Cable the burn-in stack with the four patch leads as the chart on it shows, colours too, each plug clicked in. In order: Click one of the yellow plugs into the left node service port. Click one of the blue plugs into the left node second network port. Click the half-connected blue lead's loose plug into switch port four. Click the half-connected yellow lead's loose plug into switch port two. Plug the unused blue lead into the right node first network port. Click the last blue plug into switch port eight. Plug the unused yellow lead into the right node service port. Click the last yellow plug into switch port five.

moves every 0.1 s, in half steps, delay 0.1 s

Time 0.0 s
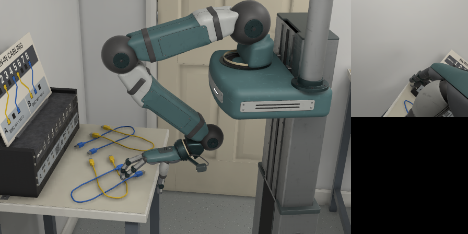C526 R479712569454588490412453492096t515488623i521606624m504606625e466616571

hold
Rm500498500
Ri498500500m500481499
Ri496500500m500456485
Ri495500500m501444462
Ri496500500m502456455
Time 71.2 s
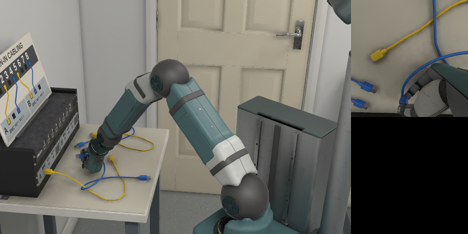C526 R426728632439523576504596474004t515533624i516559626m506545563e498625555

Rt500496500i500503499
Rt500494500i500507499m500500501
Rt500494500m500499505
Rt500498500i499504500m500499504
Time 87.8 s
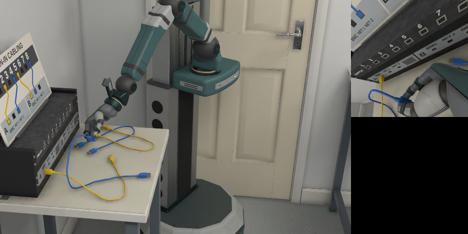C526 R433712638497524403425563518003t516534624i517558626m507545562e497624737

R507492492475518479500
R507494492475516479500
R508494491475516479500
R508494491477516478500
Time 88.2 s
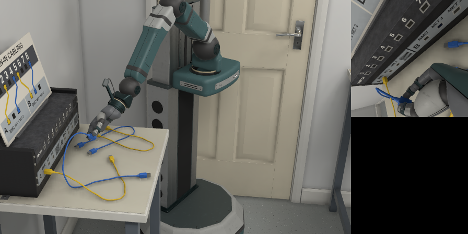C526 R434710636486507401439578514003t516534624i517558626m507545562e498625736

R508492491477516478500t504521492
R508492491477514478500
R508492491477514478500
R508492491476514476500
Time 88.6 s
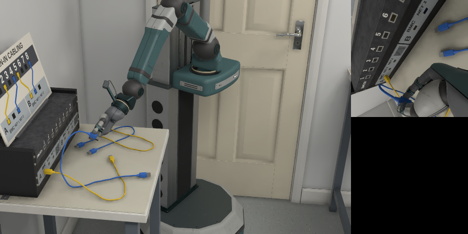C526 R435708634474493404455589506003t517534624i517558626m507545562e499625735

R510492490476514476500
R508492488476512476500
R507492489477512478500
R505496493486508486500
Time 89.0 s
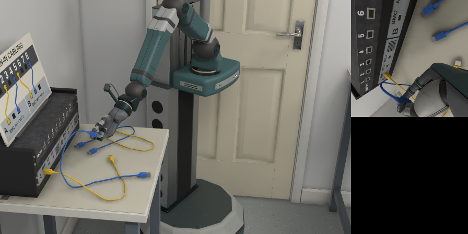C526 R437706632462482409472596493003t517534624i517558626m507545562e500626733

hold
hold
hold
R507520492498498501500
R516542485497496503500
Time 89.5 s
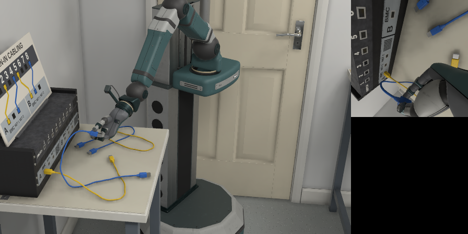C526 R437705631459480411476596489003t517534624i517558626m507545562e501626733

R519552479497496503500
R519550482498496501500
R516542485498496501500
R513532487
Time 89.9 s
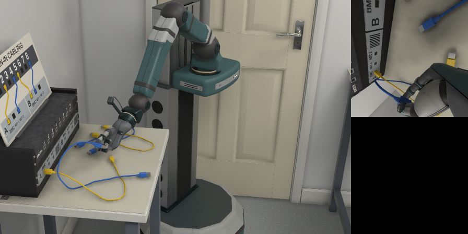C526 R441715628462478410475596487003t517534624i517558626m507545562e500633727

R509520492498498501500
hold
hold
hold
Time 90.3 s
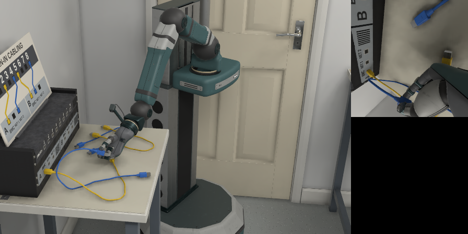C526 R442720626464477410474596486003t517534624i517558626m507545562e499637725

Rt503516494i501483493
Rt501506498i500494498
Rt500499500i501501500
Rt499497500i501503500
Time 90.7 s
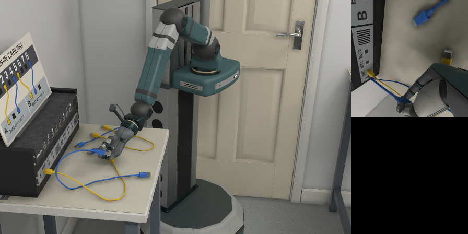C526 R443720626464477410474596486004t518533624i516559626m507545562e499636725

Rt499495500i501505500
Rt498492500i499508500m500499505
Rt498494500m500498507
Rt498497500i498504500m500498508
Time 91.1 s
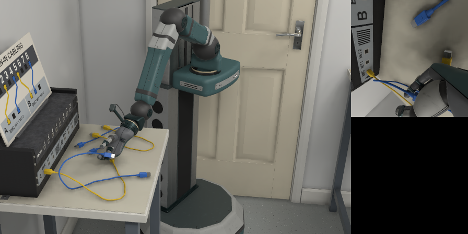C526 R443720626464477410474596486013t516527624i517565626m507545565e499636725

Rt499500500m499499507
Rm499500505
Rm500500502
Rm500501502
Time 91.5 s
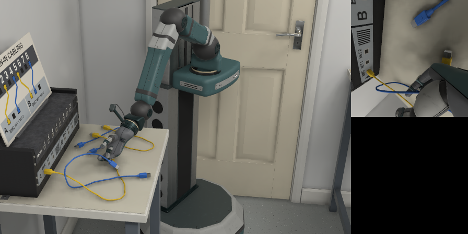C526 R443720626464477410474596486015t515526624i515568626m506543572e499636725

hold
hold
R501498502
R503496507502500499500
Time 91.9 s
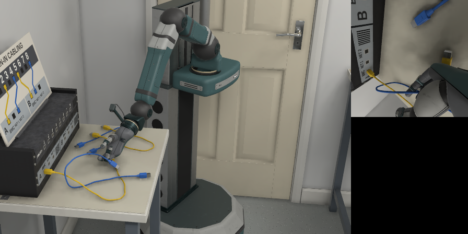C526 R443720626464477410474596486015t515526624i515568626m506544574e499636725

R505496516505500496500
R510494525507500497500
R514490533509500495500
R518488542511502494500
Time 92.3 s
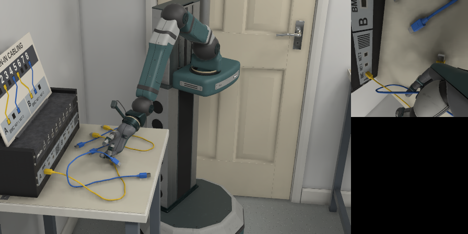C526 R444719629463480409476596489015t515526624i515568626m506544574e500633727

R520484548512502493500
R520484548512502493500
R517488543512502493500
R510494525
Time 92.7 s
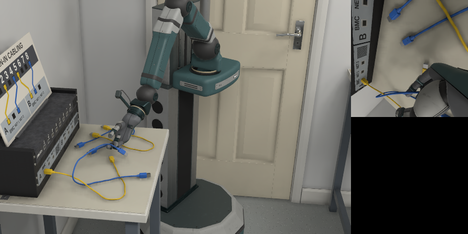C526 R448716640461491408482598498015t515526624i515568626m506544574e503624733

Ri500499499
hold
hold
hold
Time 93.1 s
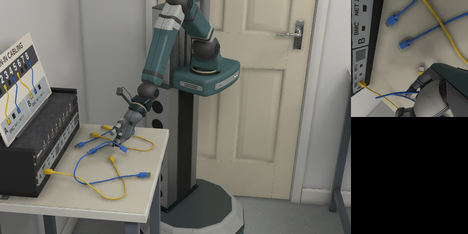C526 R449716642461493408483598500015t515526624i515567625m506544574e504621736

hold
hold
hold
hold
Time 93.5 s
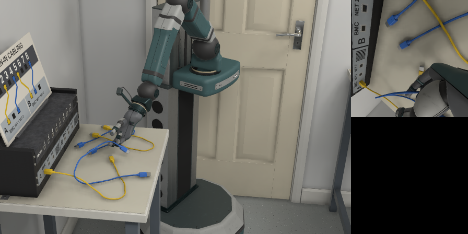C526 R449716642461493408483598500015t515526624i515567625m506544574e504621736

Ri499500501m500499500
hold
hold
Ri500499500
